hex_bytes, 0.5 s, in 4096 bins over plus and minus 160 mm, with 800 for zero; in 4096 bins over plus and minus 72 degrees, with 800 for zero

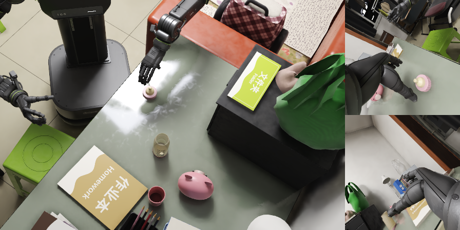R -310 1186 573, 99 -14 -5, -10 -36 -93, 81, tips 13 -10 103, 18 89 104, 3 90 105, -11 90 102, -24 88 86. L 35 1255 765, 8 96 -27, 69 14 71, 81, tips 13 10 103, 18 -89 104, 3 -90 105, -11 -90 102, -24 -88 86. Camera 1370, 9 90 43, 100 -10 0

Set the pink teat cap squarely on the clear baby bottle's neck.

77C7D47E7800800800000800800800800800800800800800800800800800800800824814893800800800000800800800800800800800800800800800800800800800
